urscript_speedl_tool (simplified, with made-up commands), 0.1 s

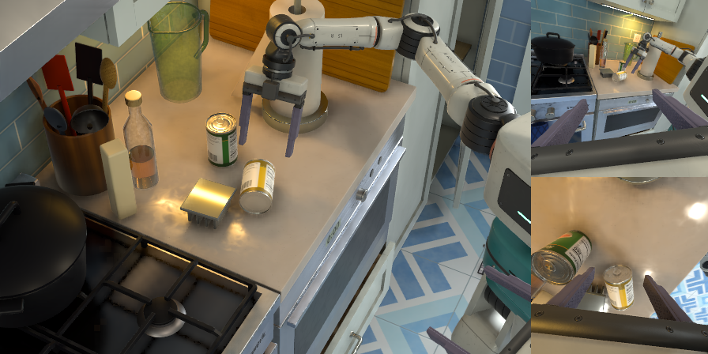R -4 1311 1438, -14 94 -30, 94 3 -34, 97. L 314 1141 869, -56 28 78, 71 -33 63, 128. Camera 1399, 0 70 71, 100 0 0

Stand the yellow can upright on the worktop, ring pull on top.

right: speedl(in_tool([-0.076, 0.001, 0.109, -0.14, -0.17, -0.37]), a=5)
right: rq_move(62)
left: speedl(in_tool([0.000, 0.000, -0.001, 0.00, 0.00, 0.00]), a=5)
left: rq_move(0)
